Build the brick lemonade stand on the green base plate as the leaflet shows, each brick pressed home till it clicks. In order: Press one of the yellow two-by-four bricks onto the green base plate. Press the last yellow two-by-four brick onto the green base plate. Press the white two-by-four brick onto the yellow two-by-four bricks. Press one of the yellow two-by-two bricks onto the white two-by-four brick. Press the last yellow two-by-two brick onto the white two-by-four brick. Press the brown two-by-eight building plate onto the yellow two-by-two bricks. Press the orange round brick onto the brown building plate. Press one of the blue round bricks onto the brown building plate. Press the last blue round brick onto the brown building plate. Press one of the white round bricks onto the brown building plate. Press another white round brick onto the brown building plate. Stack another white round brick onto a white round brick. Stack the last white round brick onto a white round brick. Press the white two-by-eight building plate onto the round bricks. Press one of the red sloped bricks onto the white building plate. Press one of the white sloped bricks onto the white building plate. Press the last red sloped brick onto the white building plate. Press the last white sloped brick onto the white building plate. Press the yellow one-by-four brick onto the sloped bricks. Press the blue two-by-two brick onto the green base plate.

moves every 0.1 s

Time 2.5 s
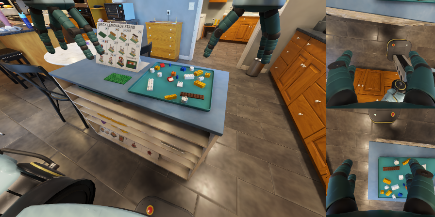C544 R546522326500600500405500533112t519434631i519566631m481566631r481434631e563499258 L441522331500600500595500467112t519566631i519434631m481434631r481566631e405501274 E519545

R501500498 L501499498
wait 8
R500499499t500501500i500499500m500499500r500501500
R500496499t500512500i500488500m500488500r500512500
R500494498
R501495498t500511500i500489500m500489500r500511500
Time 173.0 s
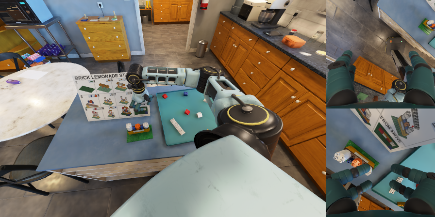C552 R473622350500600501566500575034t519475610i519525609m481525609r481475609e547569341 L384519232500600500575500566112t519566631i519434631m481434631r481566631e415499171 E459552

R551492504499547500500
R554493502499547499500
R556495501500547499500
R557497499500547499500
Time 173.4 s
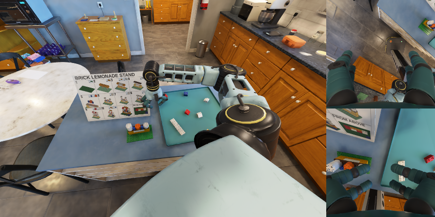C552 R491620351500600500595500531034t519475610i519525609m481525609r481475609e564566338 L384519232500600500575500566112t519566631i519434631m481434631r481566631e415499171 E459552

R558500498500547499500
R558502497499547499500
R558504497499547499500
R558505495499547500500
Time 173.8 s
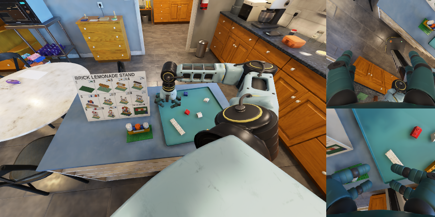C552 R509621350500600500598500479034t519475610i519525609m481525609r481475609e581558331 L384519232500600500575500566112t519566631i519434631m481434631r481566631e415499171 E459552

R558507494500547500500
R558509492500547499500
R558511491500547499500
R557512490499547499500
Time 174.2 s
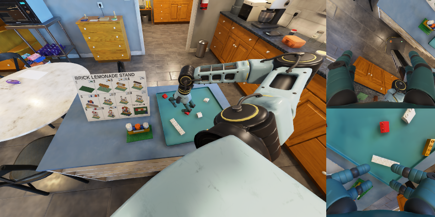C552 R528625348500600500573500431034t519475610i519525609m481525609r481475609e593546320 L383519232500600500575500566112t519566631i519434631m481434631r481566631e415499171 E459552

R557514489499546500500e521469465
R557516489500546500500e517472466
R556518487500546500500e515475467
R555520486500547500500
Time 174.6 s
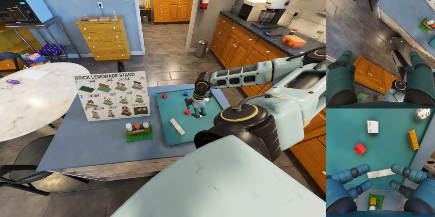C552 R546630345500600500528500404034t519475610i519525609m481525609r481475609e599536309 L383519232500600500575500566112t519566631i519434631m481434631r481566631e415499171 E459552

R554521485500547499500
R553523484500547499500
R552524483500546499500
R549526483500546500500
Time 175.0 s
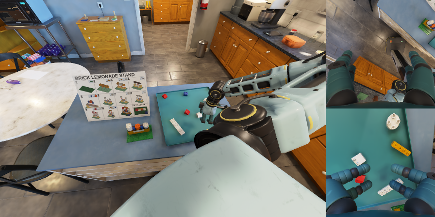C552 R563638340500600500475500403034t519475610i519525609m481525609r481475609e601530302 L383520232500600500575500566112t519566631i519434631m481434631r481566631e415499171 E459552

R547527482500546500500e503497489
R543527483500546499500e503501493
R536526484500541499500e503504496
R528523487500534499500
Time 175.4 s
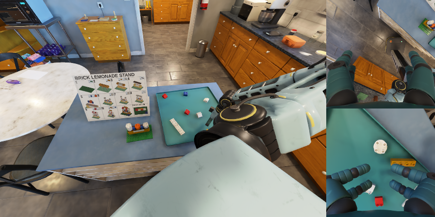C552 R577647335500600500432500427034t519475610i519525609m481525609r481475609e602529299 L383519232500600500575500566112t519566631i519434631m481434631r481566631e415499171 E459552

R517516491500522500500
R509508495500512500500
R503502498
hold
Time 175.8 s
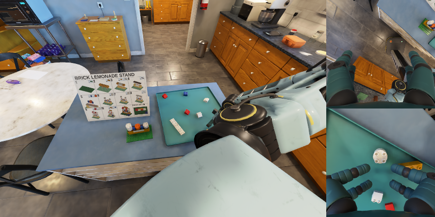C552 R580650333500600500421500438034t519475610i519525609m481525609r481475609e602530299 L383519232500600500575500566112t519566631i519434631m481434631r481566631e415499171 E459552

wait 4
R499499499
hold
hold
hold
R502502497m500499500
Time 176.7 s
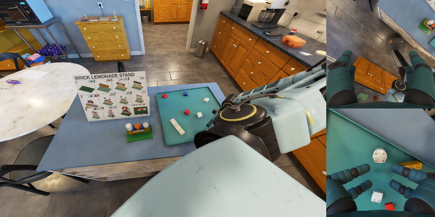C552 R580650333500600500422500438034t519475610i519525609m481525609r481475609e602530299 L383519232500600500575500566112t519566631i519434631m481434631r481566631e415499171 E459552

R504505496t500502499i500497499m500497499r500503499
R505508495i500498500m500498500r500502500
R504511496t500502499i500496499m500497499r500504499
R502512497501500500500i500499500m500499500r500501500
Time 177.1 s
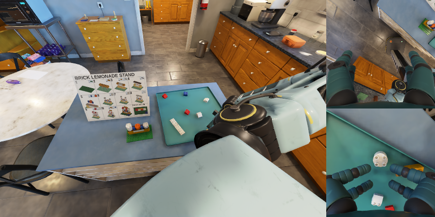C552 R581652332500600500422500438031t519476609i519523609m481523609r481477609e602531300 L383519232500600500575500566112t519566631i519434631m481434631r481566631e415499171 E459552

R501512498r500499500
R501510499m500501500
R500509499
hold
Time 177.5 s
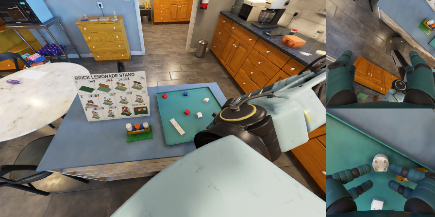C552 R581656332500600500422500438030t519477609i519522609m481523609r481477609e602533302 L383519232500600500575500566112t519566631i519434631m481434631r481566631e415499171 E459552

hold
hold
hold
R500500500t500510500i500495500m500495500r500510500
R500501500
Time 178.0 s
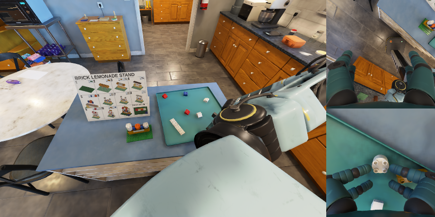C552 R581657332500600500422500438028t519478609i519522609m481523609r481478609e602534303 L383519232500600500575500566112t519566631i519434631m481434631r481566631e415499171 E459552

Rt500505500i500495500r500505500
Rt500501500i500495500m500495500r500504500
Rt500499500i500499500m500495500
hold
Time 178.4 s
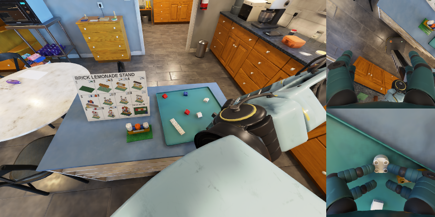C552 R581657332500600500422500438020t519483609i519519609m481517609r481485609e602534303 L383519232500600500575500566112t519566631i519434631m481434631r481566631e415499172 E459552

Rt500503499i500497498m500499499r500502499
Rt500505497i500494496m500497497r500504496
Rt500506496i500491495m500495495r500507495
Rm500495496r500506496
Ri500490495m500496498
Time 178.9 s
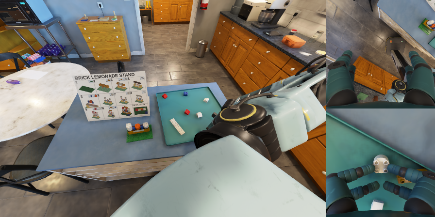C552 R581657332500600500422500438020t519483609i519519609m481511605r481491605e602534303 L383519232500600500575500566112t519566631i519434631m481434631r481566631e415499172 E459552

Rt500506497
R499495500500499500500
R496484501500498500500
R484476504500494500500
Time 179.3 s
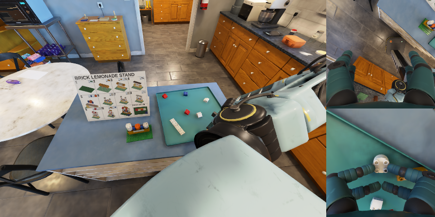C552 R580654332500600500422500437020t519483609i519519609m481509604r481493604e602533302 L383519232500600500575500566112t519566631i519434631m481434631r481566631e415499171 E459552

R466473509500488500500
R448475512500483500500
R435477514500480500500
R429478514500480500500
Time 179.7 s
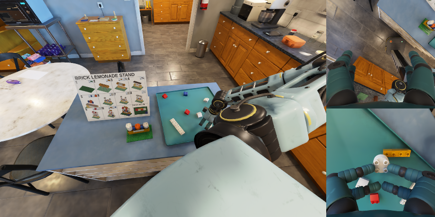C552 R564646336500600500435500424019t519483609i519519609m481509604r481493604e601532303 L383519232500600500575500566112t519566631i519434631m481434631r481566631e415499172 E459552

R426479512500480500500
R425480509500481500500
R425482506500481500500
R425483503500481501500
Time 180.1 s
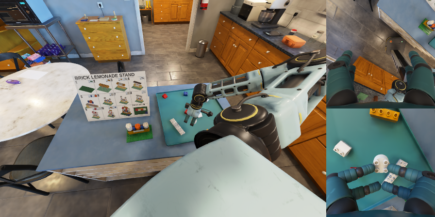C552 R540640340501600500453500412019t519483609i519519609m481509604r481493604e598541313 L383519232500600500575500566112t519566631i519434631m481434631r481566631e415499171 E459552

R424483501500481501500
R424484499500481501500
R424485497500481500500
R424486494500481500500e449538539
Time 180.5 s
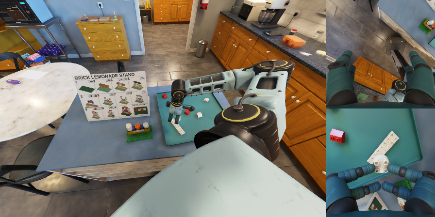C552 R515635339501600499474500404019t519483609i519519609m481509604r481493604e588554326 L383519232500600500575500566112t519566631i519434631m481434631r481566631e415499171 E459552

R424487491500481501500e442536535
R424489489501480501500e437531531
R424492486501480501500e432529526
R427495483501480501500
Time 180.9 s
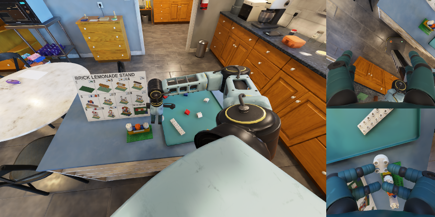C552 R490632336501600500496500400019t519483609i519519610m481509604r481493604e568565337 L384519232500600500575500566112t519566631i519434631m481434631r481566631e415499171 E459552

R432499482500480501500
R443505483500482501500
R459512485500485501500
R475513490501490501500
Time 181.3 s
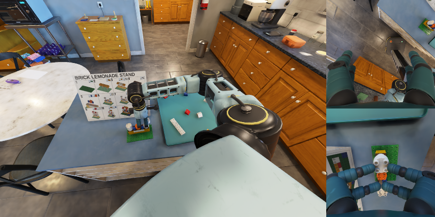C552 R472634331501600500516499401020t519483609i519519610m481509604r481493604e548572340 L384519232500600500575500566112t519566631i519434631m481434631r481566631e416499171 E459552

R488510494
hold
hold
hold
hold
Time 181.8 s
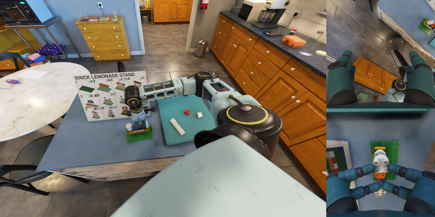C552 R469636330500600500518500402019t519483609i519519610m481509604r481493604e545573340 L384519232500600500575500566112t519566631i519434631m481434631r481566631e415499171 E459552

hold
hold
R502499500
hold
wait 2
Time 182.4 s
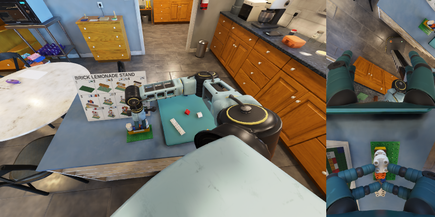C552 R470635331500600500518500402019t519483609i519519610m481509604r481493604e545573340 L384519232500600500575500566112t519566631i519434631m481434631r481566631e415499171 E459552

R502502501499504501500
R502505503498508501500
R503508503498508501500
R502508502
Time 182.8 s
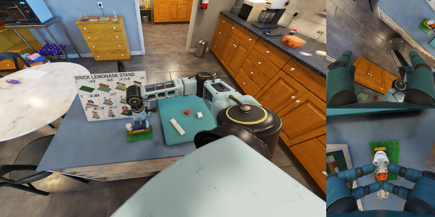C552 R470637331499600498511499401019t519483609i519519610m481509604r481493604e546574340 L384519232500600500575500566112t519566631i519434631m481434631r481566631e416499171 E459552

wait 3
R501500499
hold
hold
R501500500
R501501500
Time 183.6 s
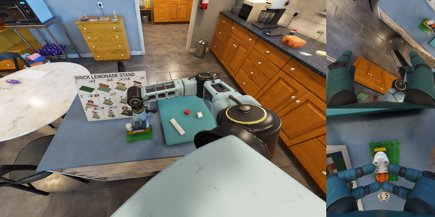C552 R470638331499600498511498401019t519483609i519519610m481509604r481493604e546574339 L384519232500600500575500566112t519566631i519434631m481434631r481566631e416499171 E459552

R500502500
R500504499
R501505499
R501507499
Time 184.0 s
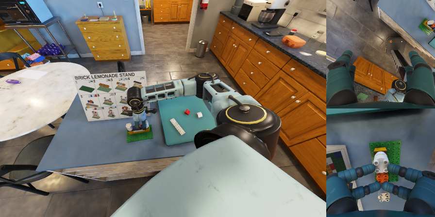C552 R470639332499600498511498401019t519483609i519519610m481509604r481493604e546574339 L384519232500600500575500566112t519566631i519434631m481434631r481566631e416499171 E459552

R501509499
R501510499
R501509500
hold
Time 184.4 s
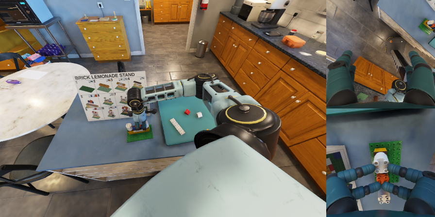C552 R469640332499600499510499401020t519483608i519519609m481509604r481493604e545575340 L384519232500600500575500566112t519566631i519434631m481434631r481566631e415499172 E459552

hold
R501507499
hold
hold
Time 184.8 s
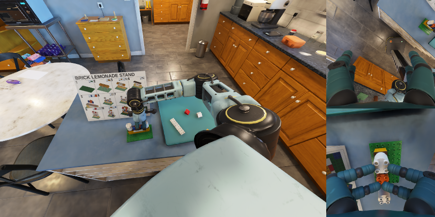C552 R469641332500600499510499401020t519483608i519519608m481509604r481493604e545575340 L383519232500600500575500566112t519566631i519434631m481434631r481566631e415499172 E459552

R501503499t500503499i500495498
R501500499t500500501i500500501
R501498499t500498500i500502500m500502500r500498500
R501497499t500495500i500504500m500504500r500495500
R501495499t500491502i500508503m500512503r500486503
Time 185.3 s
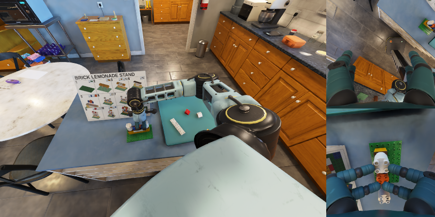C552 R470640332500600498511498401023t519482608i519521608m481511605r481491604e546575339 L384519232500600500575500566112t519566631i519434631m481434631r481566631e416499171 E459552

R502492499t500493501i500505502m500513504r500485504
R506485500501504500500t500496501i500503501m500511504r500487504
R514479501502510499500m500507503r500492503
R533482503501521499500
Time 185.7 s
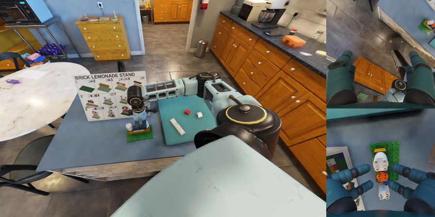C552 R471636332499600499507499400034t519475609i519526610m481523609r481477608e548573340 L384519232500600500575500566112t519566631i519434631m481434631r481566631e416499171 E459552

R552491505501532499500m500502501
R569504506500539499500
R577514507500541499500
R579522508499541500500m500501500
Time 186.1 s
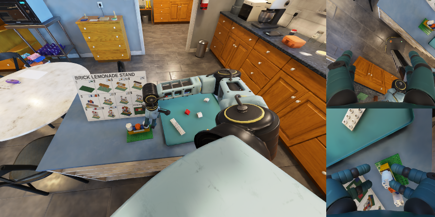C552 R490635334500600500468500405034t519475609i519526610m481525609r481475609e566569337 L384519232500600500575500566112t519566631i519434631m481434631r481566631e415499171 E459552

R578527507499541500500
R573529507500540499500
R566529506500537499500
R553527505500531499500
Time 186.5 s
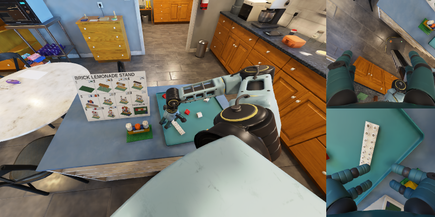C552 R514645336500600500430500429034t519475609i519526610m481525609r481475609e584560328 L383519232500600500575500566112t519566631i519434631m481434631r481566631e415499171 E459552

R539523503500524500500
R523515502500515500500
R511507500500508500500
hold
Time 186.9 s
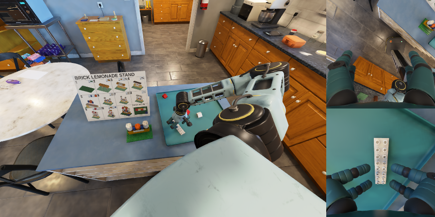C552 R524651337500600500416500446034t519475609i519526610m481525609r481475609e588556325 L383519232500600500575500566112t519566631i519434631m481434631r481566631e415499171 E459552

hold
hold
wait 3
R499500499
hold
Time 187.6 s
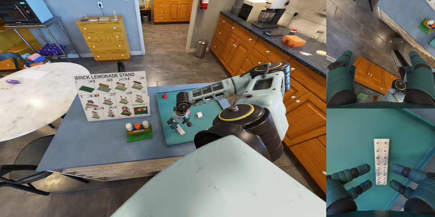C552 R524651337500600500416500446034t519475609i519526610m481525609r481475609e588556325 L383519232500600500575500566112t519566631i519434631m481434631r481566631e415499171 E459552

hold
hold
hold
R500504499
R500510499
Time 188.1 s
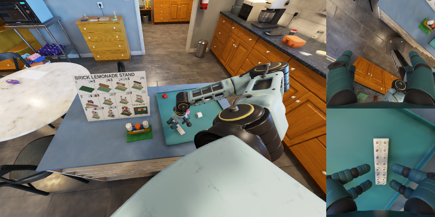C552 R524651337500600500416500446034t519475609i519526610m481525609r481475609e588556326 L383519232500600500575500566112t519566631i519434631m481434631r481566631e415499171 E459552

R500516499
R500520499
R500520499
R500517499
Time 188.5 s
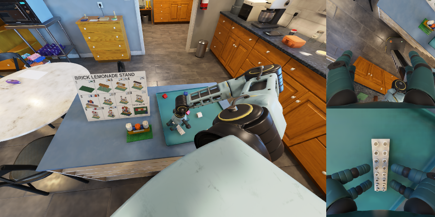C552 R523657337500600500416500446034t519475609i519526610m481525609r481475609e586560327 L383519232500600500575500566112t519566631i519434631m481434631r481566631e415499171 E459552

R500511499
hold
hold
hold
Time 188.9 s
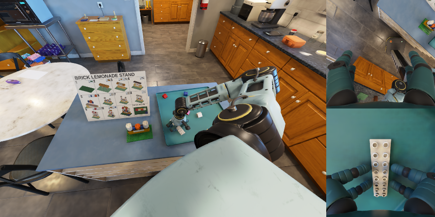C552 R523660337500600500416500446034t519475609i519526610m481525609r481475609e585561327 L384519232500600500575500566112t519566631i519434631m481434631r481566631e415499171 E459552

hold
Rt500511500i500489499m500489500r500510500
R501501500t500502499i500497499m500497499r500503499
Rt500503500i500497500m500496500r500504500
Rt500501500i500499500r500505500
